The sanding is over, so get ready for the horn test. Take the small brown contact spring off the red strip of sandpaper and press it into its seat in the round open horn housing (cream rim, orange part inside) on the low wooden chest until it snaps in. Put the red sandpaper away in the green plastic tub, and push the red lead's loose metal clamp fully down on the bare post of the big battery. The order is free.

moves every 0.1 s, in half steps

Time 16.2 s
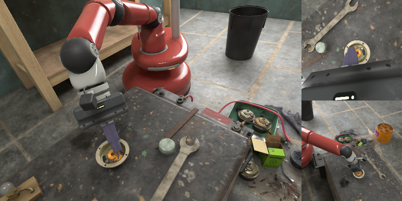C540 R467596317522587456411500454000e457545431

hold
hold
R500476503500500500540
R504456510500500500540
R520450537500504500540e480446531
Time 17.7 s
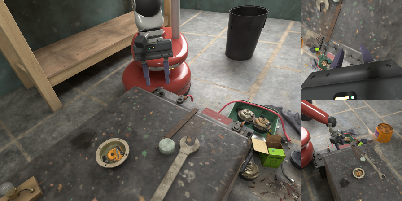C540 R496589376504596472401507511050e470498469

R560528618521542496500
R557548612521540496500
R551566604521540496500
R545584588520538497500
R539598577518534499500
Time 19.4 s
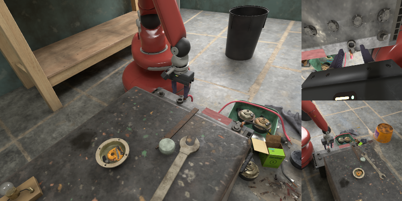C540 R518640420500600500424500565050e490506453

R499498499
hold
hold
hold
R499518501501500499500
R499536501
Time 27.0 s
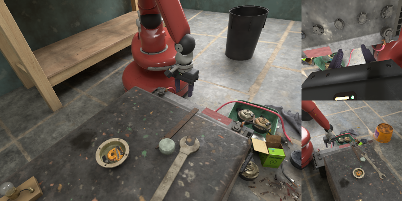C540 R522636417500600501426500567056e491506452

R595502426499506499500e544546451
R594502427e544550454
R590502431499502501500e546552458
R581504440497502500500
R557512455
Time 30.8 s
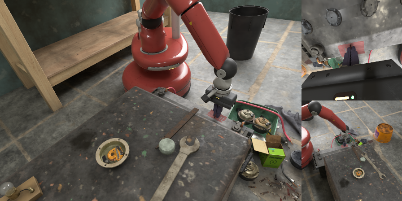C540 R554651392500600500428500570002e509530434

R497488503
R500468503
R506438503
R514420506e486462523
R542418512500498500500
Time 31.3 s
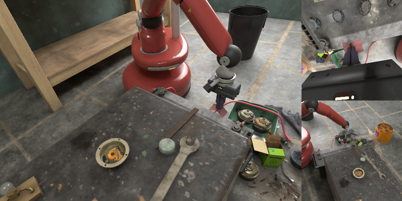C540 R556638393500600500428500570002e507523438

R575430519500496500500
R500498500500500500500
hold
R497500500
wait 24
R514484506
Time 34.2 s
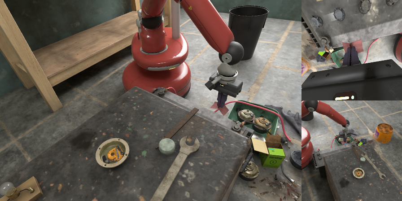C540 R556638393500600500428500570002e507522439

R532470510
R558466516500498500500
R575470522
R586480525500496500500
R589494525499494499500
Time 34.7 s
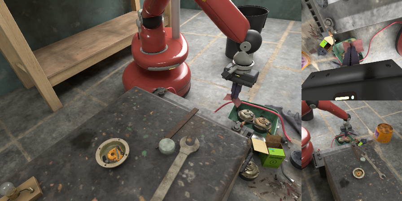C540 R573630398500600500427500568002e516522442

R589510525499492499500e552534496
R583524525500492500500
R572546522500492500500
R559564517499492499500
R542578512499492499500
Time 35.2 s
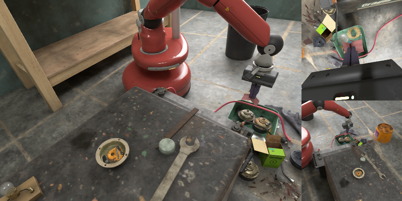C540 R594640404500600500422500563002e531533441

R530584507499492499500
R521588507499492499500
R516590504499494499500e527570485
R513590504500496500500e524574485
R511584506500496500500
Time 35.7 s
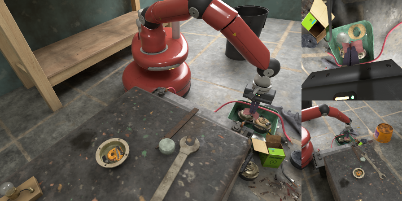C540 R600665405500600500419500558002e540551437

R510564504
R507544501
R503520500
hold
hold
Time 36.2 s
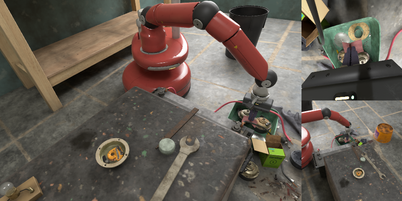C540 R601676406500600500418500557002e543560437

hold
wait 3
R503514500
R507532501
R506546503
R503550500499502499500
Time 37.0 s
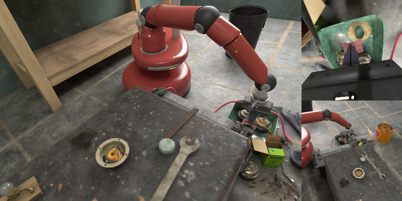C540 R602681406500600500418500557002e545565437

R500552500
R500552500
R500544500
R499532501
R500516500
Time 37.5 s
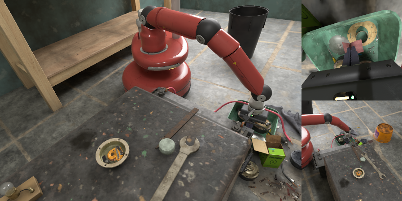C540 R602695406500600499419500558002e547576438

hold
hold
hold
R499496501500500500540
R499498501500500500540
R500498500500500500540
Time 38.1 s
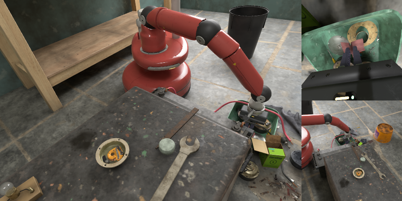C540 R602696406500600499419500558017e547577438

R500498500500500500528
hold
hold
R500494500
R500478500
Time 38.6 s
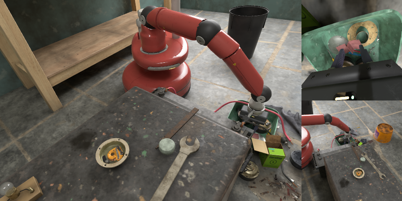C540 R602696406500600499419500558045e547577438

R499456501e489472491
R497432500e485450493
R496414501
R496406507
R491404508
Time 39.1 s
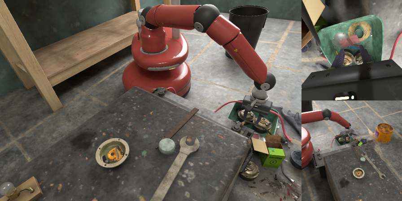C540 R602680406500600499419501558045e544560438

R487404513
R486404514
R484408515
R484412513e470438510
R487428510
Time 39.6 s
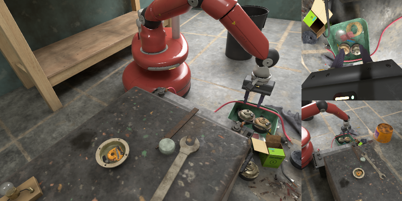C540 R598653410500600499419501558045e536539441

R491450508
R494474506
hold
hold
R501498501
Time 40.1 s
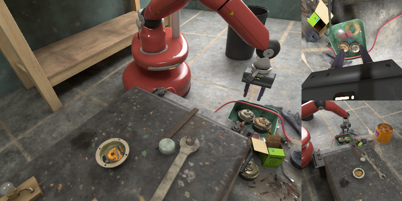C540 R597646411500600499419500558045e534534442

hold
hold
hold
hold
hold
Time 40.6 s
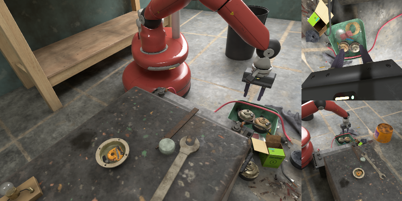C540 R597646411500600499419500558045e534534442

hold
hold
hold
hold
hold
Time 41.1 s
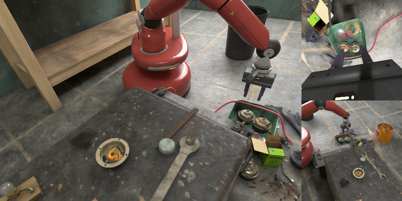C540 R597646411500600499419500558045e534534442

done
